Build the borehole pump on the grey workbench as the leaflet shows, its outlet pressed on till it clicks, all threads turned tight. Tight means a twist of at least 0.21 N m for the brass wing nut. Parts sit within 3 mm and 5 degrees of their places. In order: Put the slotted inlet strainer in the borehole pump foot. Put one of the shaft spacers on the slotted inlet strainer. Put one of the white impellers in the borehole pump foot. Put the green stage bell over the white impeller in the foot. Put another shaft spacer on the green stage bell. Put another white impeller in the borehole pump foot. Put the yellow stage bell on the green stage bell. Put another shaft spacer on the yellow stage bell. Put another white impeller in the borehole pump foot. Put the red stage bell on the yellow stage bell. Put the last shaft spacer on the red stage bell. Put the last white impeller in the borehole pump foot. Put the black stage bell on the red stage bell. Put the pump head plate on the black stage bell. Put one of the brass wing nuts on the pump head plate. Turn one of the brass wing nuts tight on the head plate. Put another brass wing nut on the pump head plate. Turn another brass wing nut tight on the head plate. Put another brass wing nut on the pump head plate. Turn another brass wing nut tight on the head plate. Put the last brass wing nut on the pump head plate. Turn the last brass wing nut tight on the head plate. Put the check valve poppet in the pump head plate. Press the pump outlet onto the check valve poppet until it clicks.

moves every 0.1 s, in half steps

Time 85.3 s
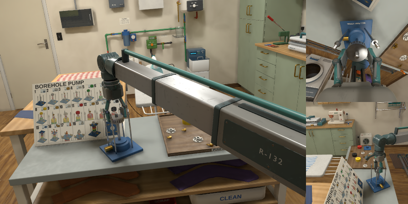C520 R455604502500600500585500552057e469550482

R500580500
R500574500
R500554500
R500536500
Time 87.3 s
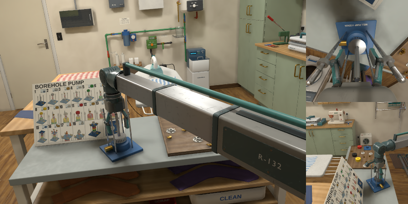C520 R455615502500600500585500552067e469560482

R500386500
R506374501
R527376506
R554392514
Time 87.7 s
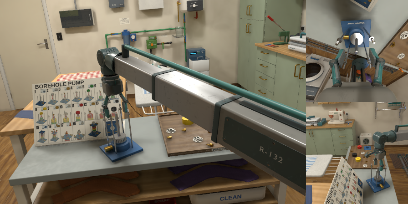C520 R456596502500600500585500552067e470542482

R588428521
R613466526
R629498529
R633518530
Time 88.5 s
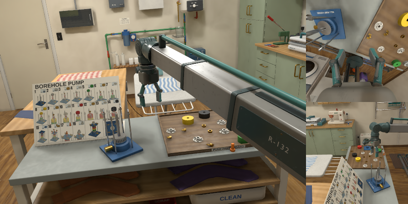C520 R494594511500600500585500552067e505541489

R623562528
R623562528
R622562530
R621562528
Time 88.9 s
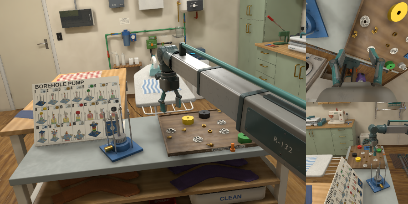C520 R514604516500600500585500552067e523550493

R621562528
R621562528
R623562528
R620562530
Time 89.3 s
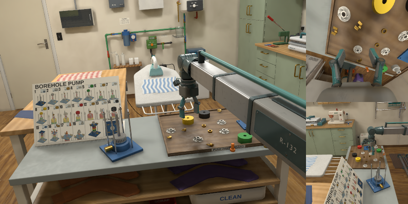C520 R534614521500600500585500552067e541559496

R615558526
R603552524
R580540519
R554528514
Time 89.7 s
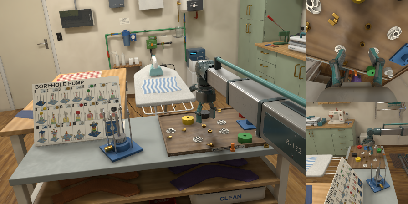C520 R552623525500600500585500552067e556567500

R529516506
R512506502
R504502501
hold
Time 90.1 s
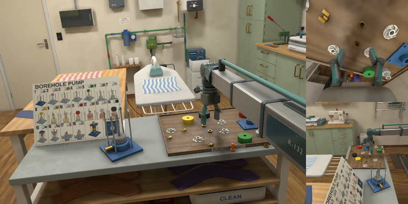C520 R556625526500600500585500552067e559568501

hold
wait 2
R500512500500500500466
R500524502
R498542502
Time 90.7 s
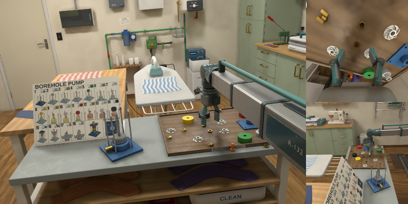C520 R556627526500600500585500552064e559570501

R498550502
R498550500
R500540500
R500526500
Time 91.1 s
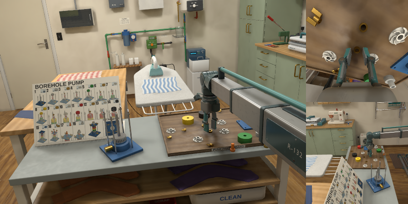C520 R556635526500600500585500552033e559577501

hold
hold
hold
R500498500500500500482
hold
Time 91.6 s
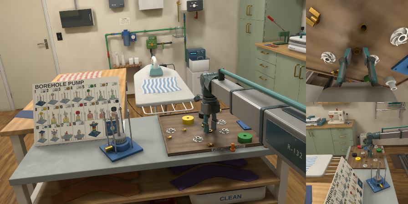C520 R556636526500600500585500552031e559578501

hold
R500500500
hold
hold
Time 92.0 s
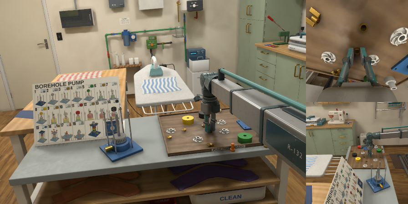C520 R556636526500600500585500552019e559578501

R500500500500500500495
hold
hold
R500488500
R500470500
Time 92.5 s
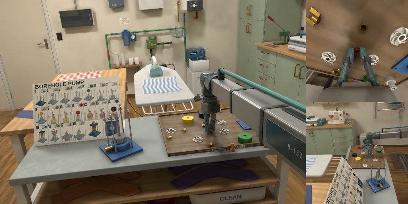C520 R556635526500600500585500552019e559578501

R494436499
R482410496
R455396490
R428398483
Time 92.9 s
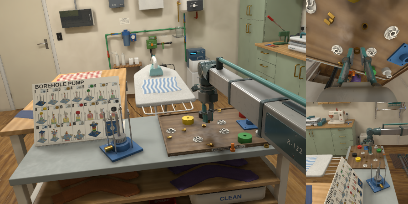C520 R552621525500600500585500552019e557567501

R399412477
R383428471
R372438469
R370442468
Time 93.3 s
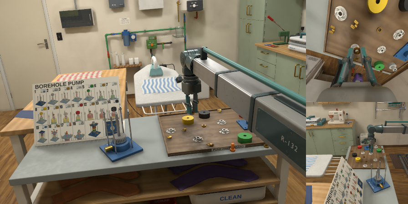C520 R532608521500600500585500552019e541555497

R368442468
R370444468
R368444468500498502500
R370444468
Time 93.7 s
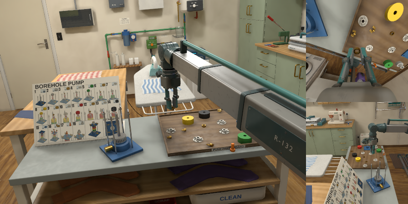C520 R513600516500600500585500553019e522546493

R368444468
R367444470
R368448468
R366452468
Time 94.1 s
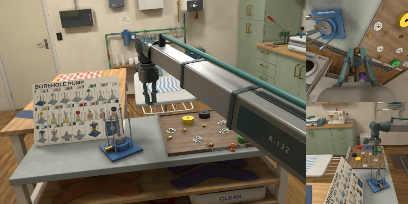C520 R491591511500600500585500553019e502538489

R364462467500500500500
R362472467
R368486468
R377496472
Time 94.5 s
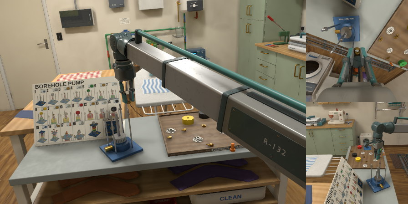C520 R466585505500600500585500553019e482533485

R405502478
R432504484
R465504491
hold
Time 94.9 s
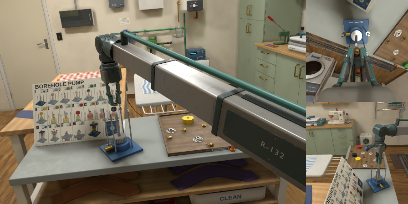C520 R455586502500600500585500553019e469533482

R496500499
hold
hold
R500500500
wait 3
R500514500
R500528500
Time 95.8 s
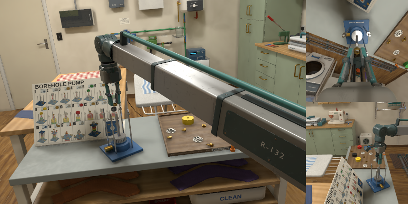C520 R455586502500600500585500553019e469534482

R498542500
R498548500
R498544500
R500540500
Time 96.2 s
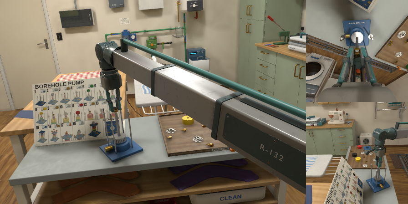C520 R454594502500600500585500553019e469540482

R500546500
R500558500
R500576500
R500588500
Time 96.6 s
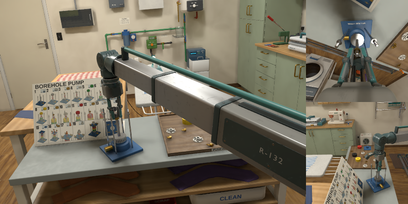C520 R454603502500600500585500553018e469548482

R500590500
R500582500
R500562500
R500542500
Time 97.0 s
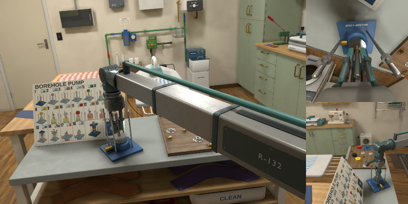C520 R454617502500600500585500553018e469561482

hold
R500508500
hold
hold
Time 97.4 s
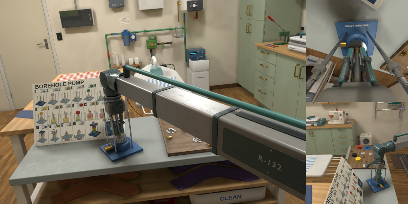C520 R454619502500600500585500553018e469563482

hold
R500500500500500500510
hold
hold
hold
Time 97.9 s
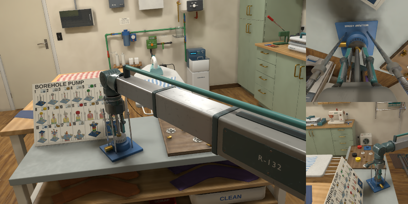C520 R454619502500600500585500553028e469563482

hold
hold
R500486500500500500529
R500470500
R500436500
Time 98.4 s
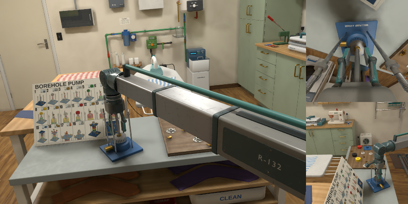C520 R454617502500600500585500553045e469561482

R500406500
R502378500
R508368500
R536378504
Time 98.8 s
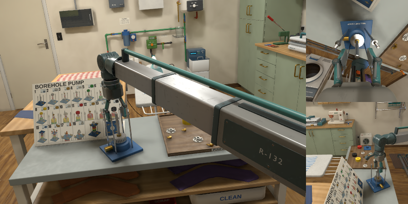C520 R455600502500600500585500553057e469546482

R570400507
R607440508
R629478511
R639510511
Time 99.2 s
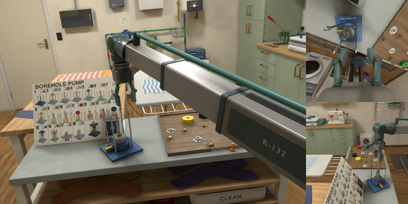C520 R466587503500600500585500553057e483535483

R639534511
R635552510
R629566511
R624574512
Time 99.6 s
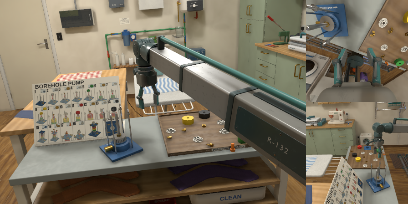C520 R492594505500600500585500553057e503541483

R622580512
R623580510
R623580510
R623580510
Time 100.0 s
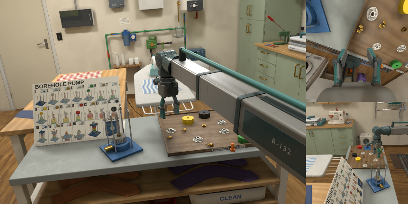C520 R510606507500600500585500553057e522553484

R620580511
R614576510
R605568508
R583554505
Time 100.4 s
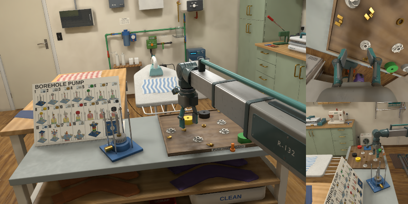C520 R532620508500600500585500553057e539564484

R558538504
R532520503
hold
hold
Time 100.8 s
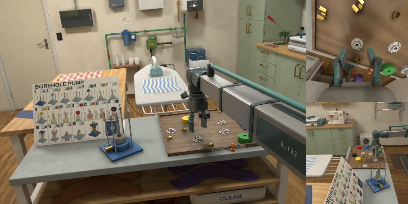C520 R539625509500600500585500553057e545568485

hold
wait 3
R498508500
R498518500
R498534500
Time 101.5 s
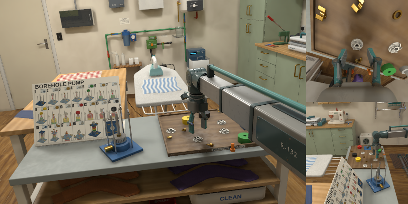C520 R539627509500600500585500553057e545569485

R500544500
R500546500
R500542500
R500536500
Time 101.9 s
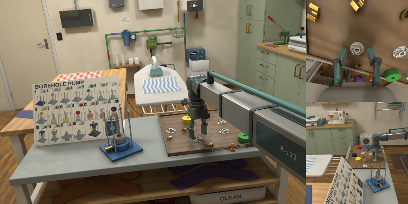C520 R539634509500600500585500553057e545575485

R500530500
R500518500
hold
hold
hold
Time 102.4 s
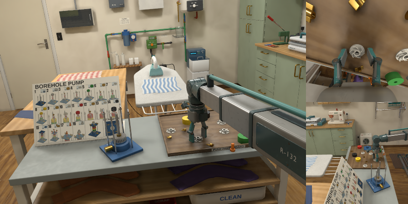C520 R539637509500600500585500553057e545579485

R500502500500500500481
hold
hold
hold
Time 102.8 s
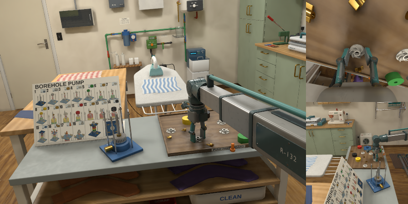C520 R539637509500600500585500553042e545579485

hold
hold
R500500500500500500495
hold
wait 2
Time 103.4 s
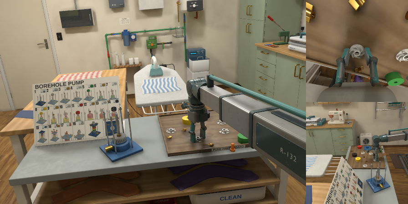C520 R539637509500600500585500553042e545579485

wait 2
R500486500
R498470500
R494440501
R486414499
